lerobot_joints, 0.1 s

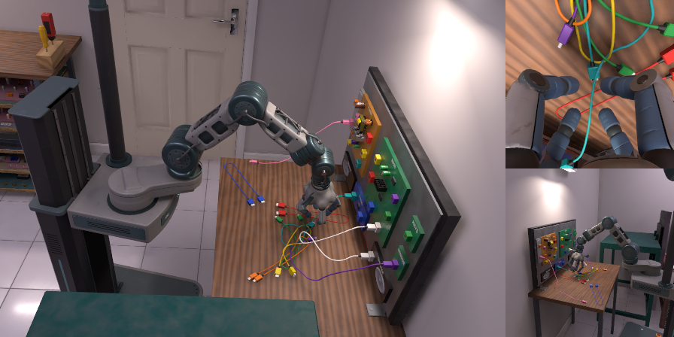R joints -30 30 35 97 -16 39 -94, 649 158 66, 12 21 -97, -27 95 17, 42, tips 0 -31 158, 31 0 157, 0 30 157, -30 0 157. Torso joints 581. Base. Camera 527 -919 1068, -9 78 -62, 98 18 9
{"j1.pos": -29.9, "j2.pos": 30.0, "j3.pos": 35.5, "j4.pos": 97.1, "j5.pos": -15.8, "j6.pos": 39.5, "j7.pos": -94.0, "grip.pos": 26, "thumb_x.pos": 0.0, "thumb_y.pos": -31.1, "thumb_z.pos": 157.6, "index_x.pos": 31.0, "index_y.pos": 0.0, "index_z.pos": 157.3, "middle_x.pos": 0.0, "middle_y.pos": 30.2, "middle_z.pos": 156.9, "ring_x.pos": -30.4, "ring_y.pos": 0.0, "ring_z.pos": 157.1, "t1.pos": 580.9, "forward.pos": 0.0, "left.pos": 0.0, "turn_left.pos": 0.0}

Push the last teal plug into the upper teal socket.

{"j1.pos": -26.4, "j2.pos": 31.4, "j3.pos": 39.2, "j4.pos": 95.0, "j5.pos": -23.6, "j6.pos": 33.1, "j7.pos": -92.4, "grip.pos": 27, "thumb_x.pos": 0.0, "thumb_y.pos": -30.8, "thumb_z.pos": 157.7, "index_x.pos": 30.5, "index_y.pos": 0.0, "index_z.pos": 157.0, "middle_x.pos": 0.0, "middle_y.pos": 30.3, "middle_z.pos": 156.9, "ring_x.pos": -30.4, "ring_y.pos": 0.0, "ring_z.pos": 157.0, "t1.pos": 580.8, "forward.pos": 0.0, "left.pos": 0.0, "turn_left.pos": 0.0}
